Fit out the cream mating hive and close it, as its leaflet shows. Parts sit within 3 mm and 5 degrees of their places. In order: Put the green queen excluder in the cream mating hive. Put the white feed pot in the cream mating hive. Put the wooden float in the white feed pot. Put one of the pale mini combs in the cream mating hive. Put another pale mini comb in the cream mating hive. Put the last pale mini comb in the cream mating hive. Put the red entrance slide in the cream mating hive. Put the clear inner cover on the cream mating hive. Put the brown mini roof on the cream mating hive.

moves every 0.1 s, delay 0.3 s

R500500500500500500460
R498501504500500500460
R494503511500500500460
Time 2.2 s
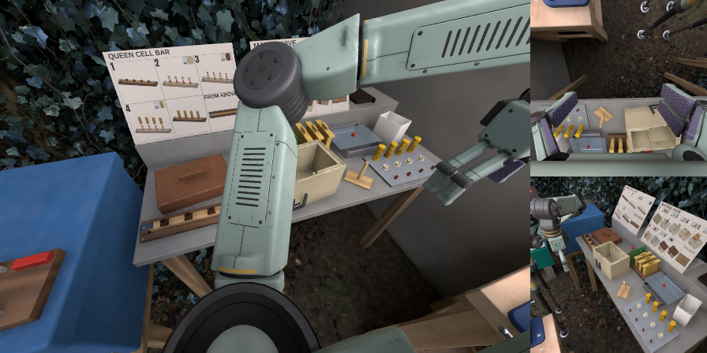C547 R587563302500600500403500474120e503530322

R487506524500500500460
R480510537500500500460
R474513548500500500460
R471514552500500500460
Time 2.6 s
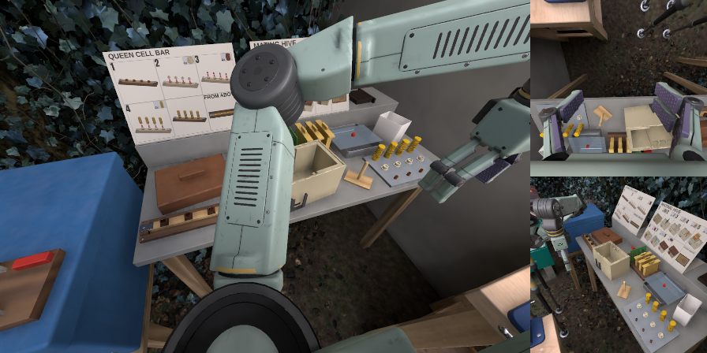C547 R584564307500600500403500475098e500532324

R470514554500499500460
R470514554500499500461
R470515554
R470515555
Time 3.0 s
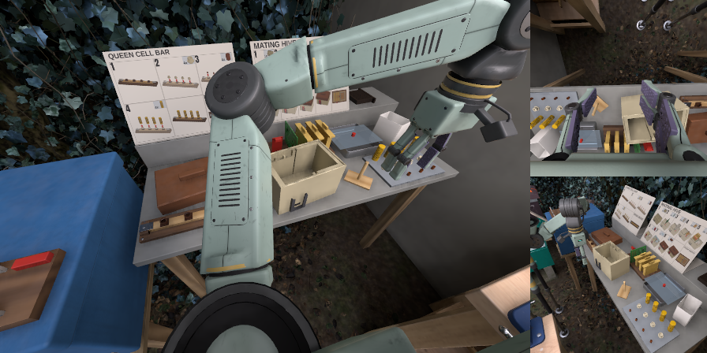C547 R574569325500600500403500474066e490537327

R471514554501500501500
R470514555
R470515555e486501497
R470515556e489497496
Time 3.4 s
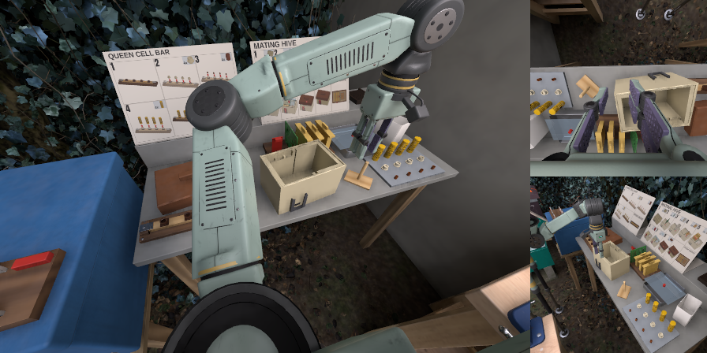C547 R561576351500600499403500474032e478546329

R470514555
R471514555
R472515554
R471515555501499500500
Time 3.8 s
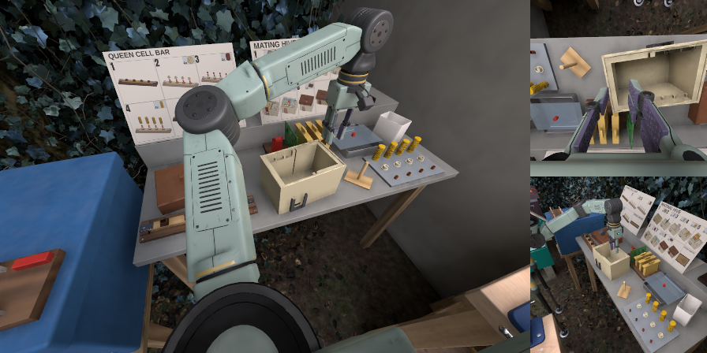C547 R550581371500600499403500474032e475547329

R472516553
R474517549
R480516539
R488513526
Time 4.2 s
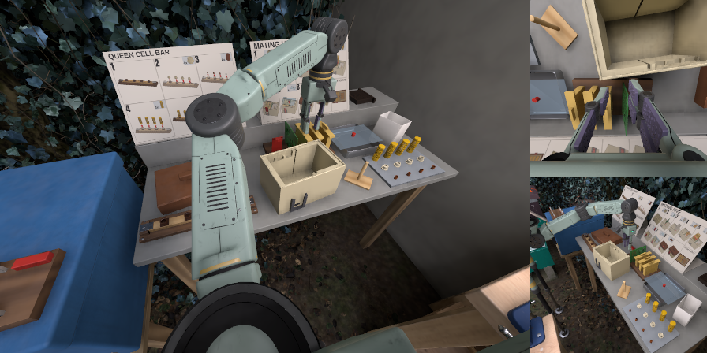C547 R536589396500600499404500473032e479552331

R495508513
R499503505
hold
hold
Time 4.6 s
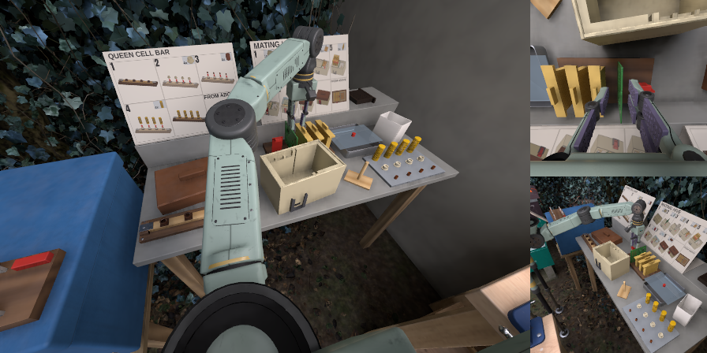C547 R530594408500600499404500473032e485555333

hold
R501501500
R500506500
R500512500
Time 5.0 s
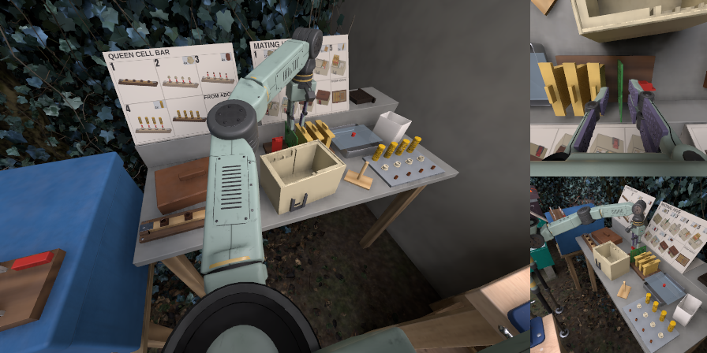C547 R530594408500600500404500473032e485555333

R500519501
R500523501
R500522501
R500516501
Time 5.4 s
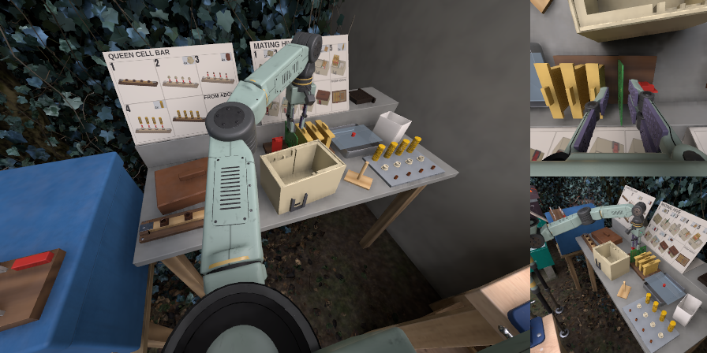C547 R530598408500600500404500473032e484556333

R501508500
R500503500
hold
R500499500500500500468
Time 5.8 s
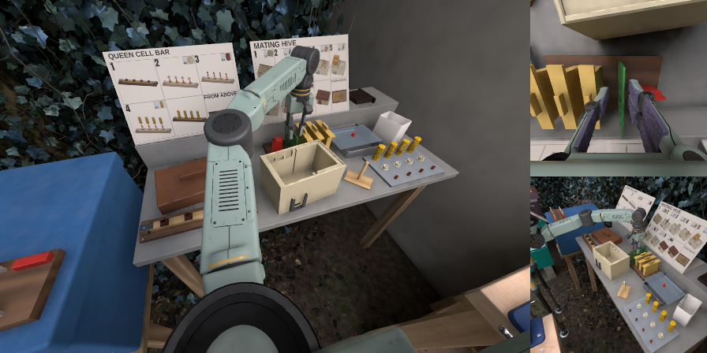C547 R530606409500600500404500473032e482561334

hold
R500500500
hold
hold
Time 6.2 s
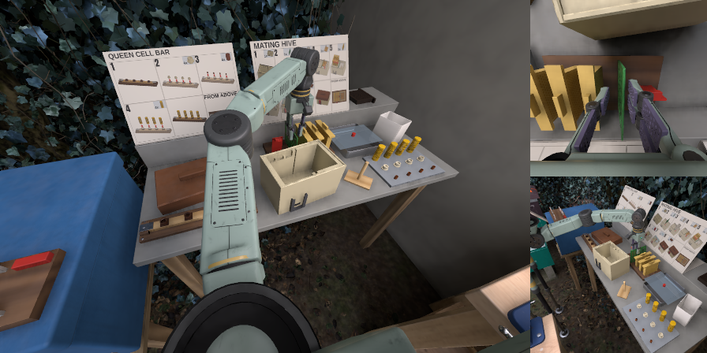C547 R530606409500600500404500473027e482561334

hold
hold
hold
hold
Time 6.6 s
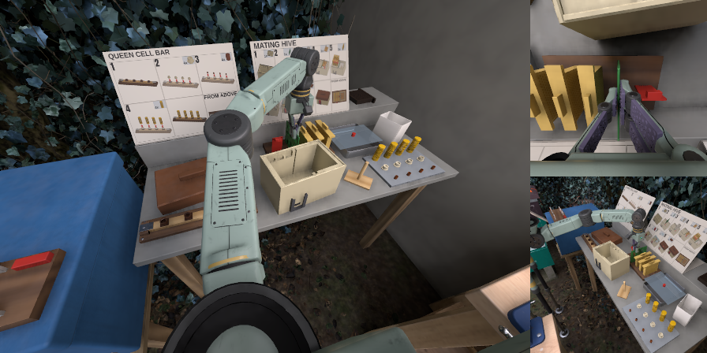C547 R530606409500600500404500473003e482561334

hold
R500493500
R500484500
R501471500
R501460499
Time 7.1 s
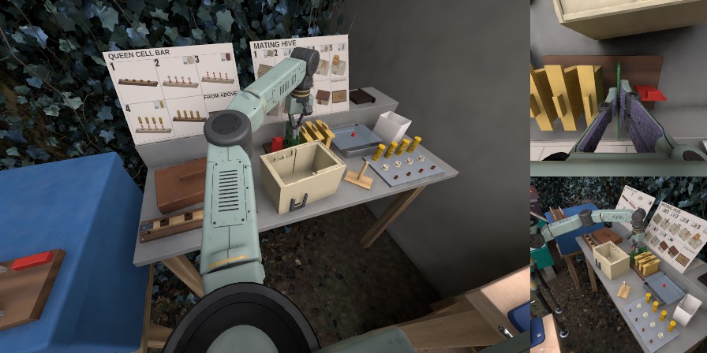C547 R530606409500600500404500473003e482561334

R501450497
R500443492501499500500
R502444479501498501500
R504451465501497501500
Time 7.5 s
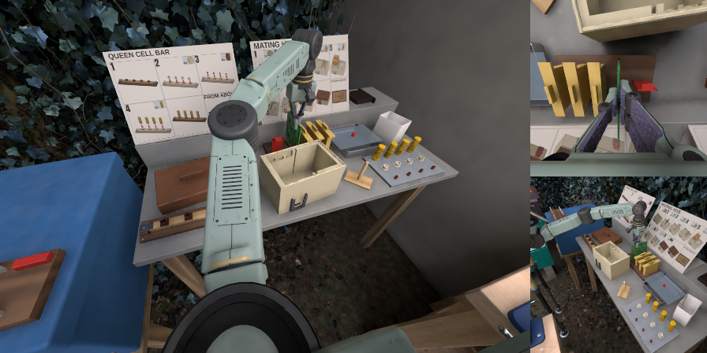C547 R530593408500600500404500473003e485555333

R506467451501496501500
R507482442501496500500
R507494437501495501500
R507499435501495501500
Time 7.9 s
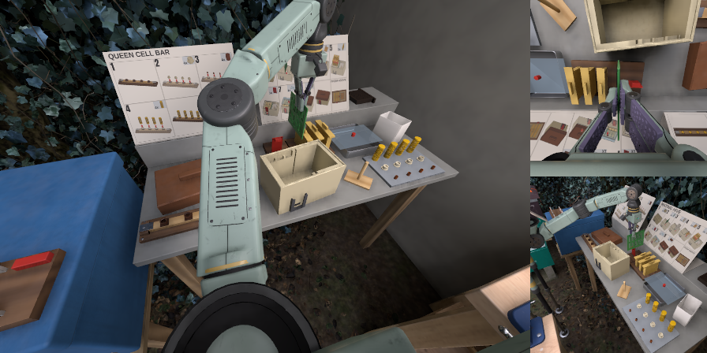C547 R531570395499600503405500469003e480542328

R507502439500495500500
R506503444500496500500
R504507459500497500500
R503509477499498500500
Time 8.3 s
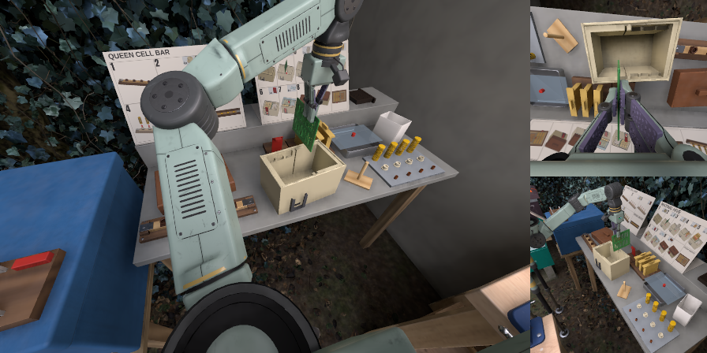C547 R534568373497600506407500464003e466539323

R502508491
hold
R500500499500500500500
hold
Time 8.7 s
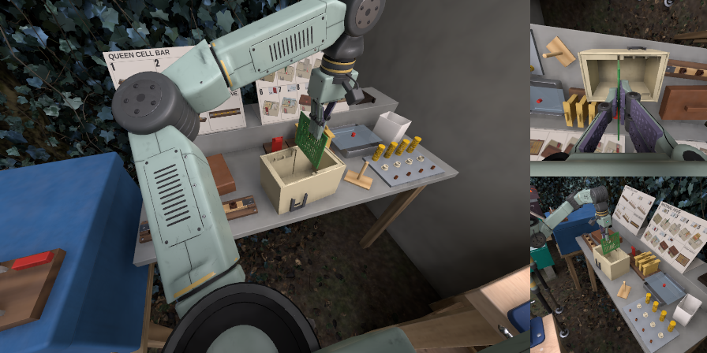C547 R535571358497600506408500460003e459538319

R500500500
hold
hold
R500503500
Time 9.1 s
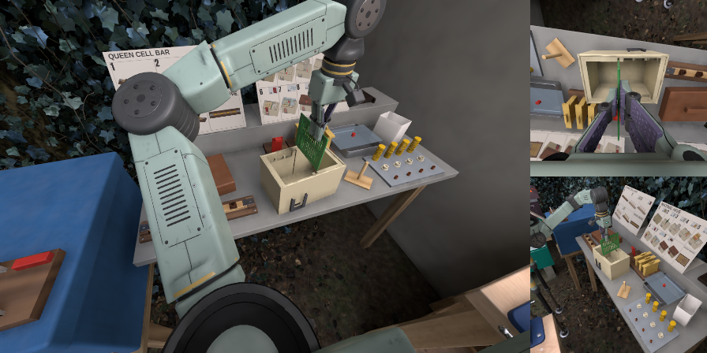C547 R535571358497600506408500460003e459538319

R499506499
R499507499
R500506500
R501505500
R501505499
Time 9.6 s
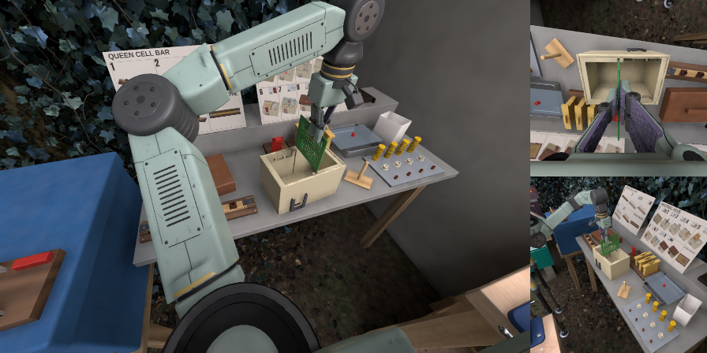C547 R535573357497600506408500460003e458539319

R500506498
R500507499
R500505500
hold
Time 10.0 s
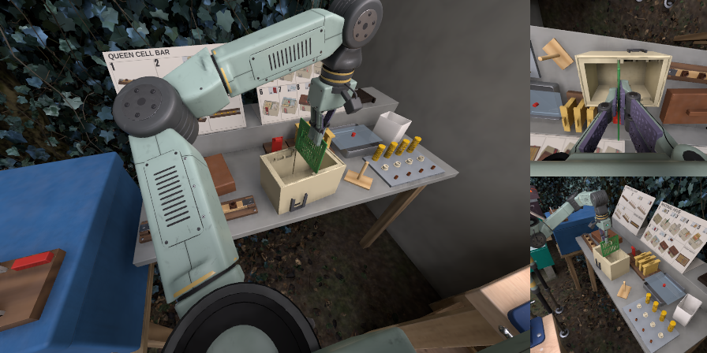C547 R535575357497600506408500460003e458540319

hold
R498503503497500499500
R497509506494500498500
R497519506494500498500
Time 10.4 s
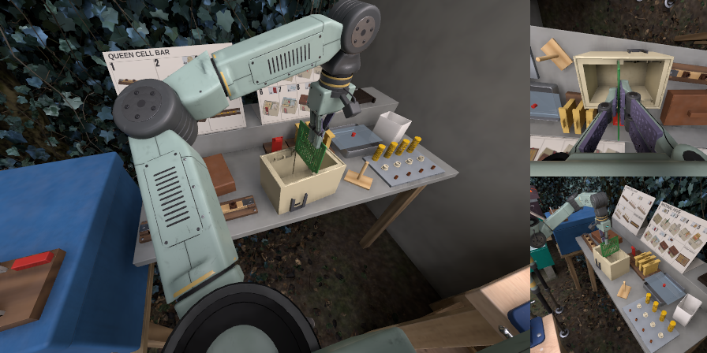C547 R536577357497600506408500460003e457541320

R499528503
R500538501
R500543500
R500543500
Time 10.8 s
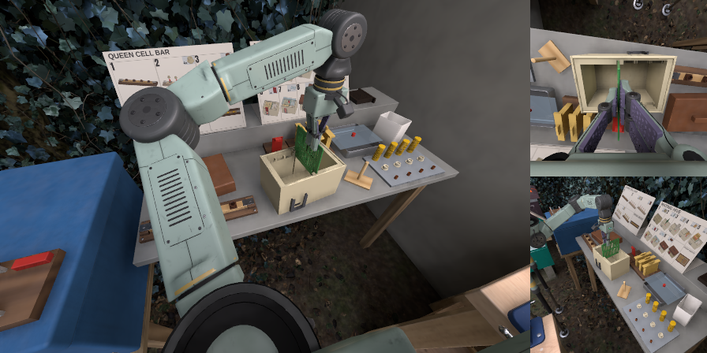C547 R535584359499600499408499460003e456546321

R500537500
R500524500
R500513499
hold
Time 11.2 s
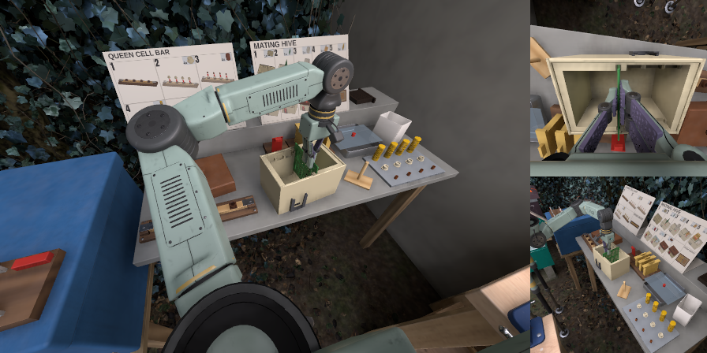C547 R535599359499600500408499460003e454552323

R500501500
hold
hold
R500501500500500500512
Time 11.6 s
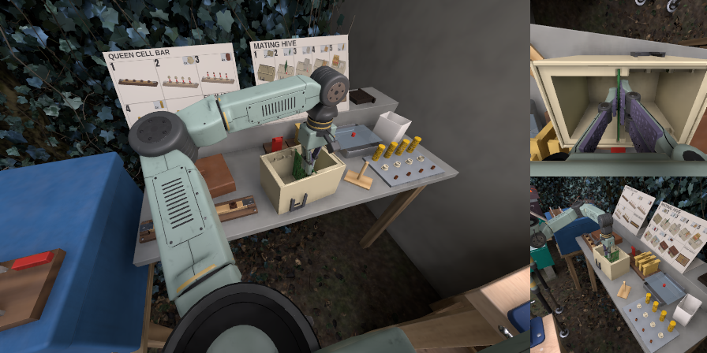C547 R535604359499600500408499460003e453556323

hold
hold
hold
hold
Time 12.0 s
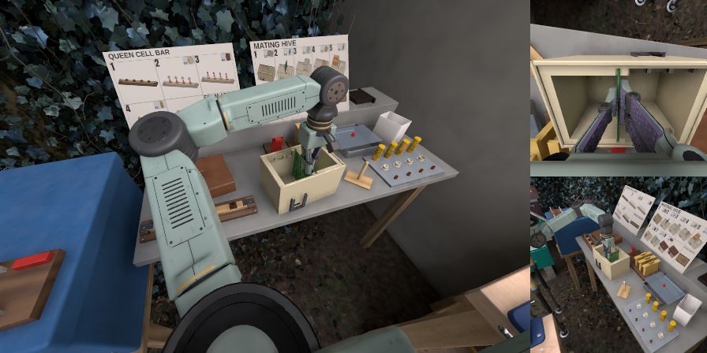C547 R535604359499600499408499460005e453556323

hold
R500499500
R500494500
R500487500
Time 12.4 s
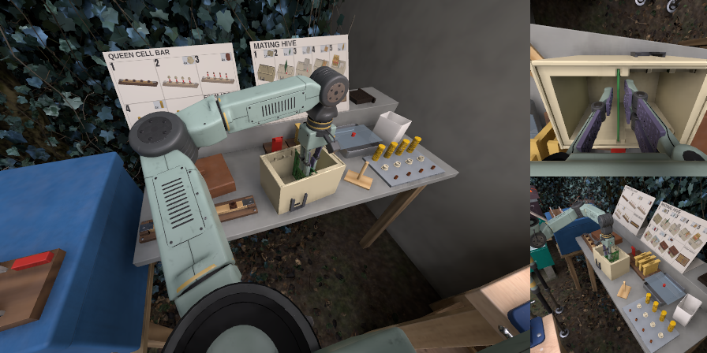C547 R535605359499600500408499460018e453556323

R500477500
R500471500
R500474500
R500482500
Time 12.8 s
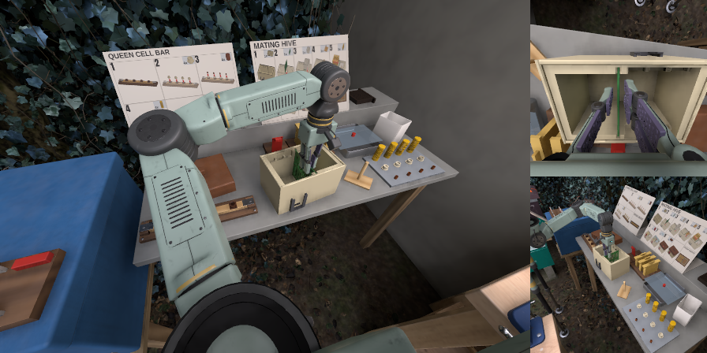C547 R535599359499600500408499460018e454553323

R500491500
hold
hold
hold
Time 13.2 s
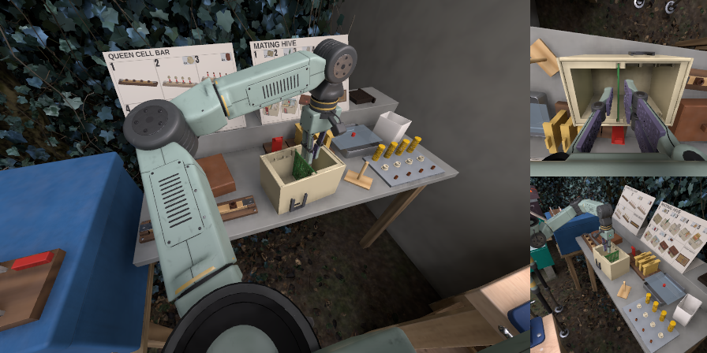C547 R535591359499600500408499460018e455550322

B503499498
B510494490
B521488479
B533481468
B543475459
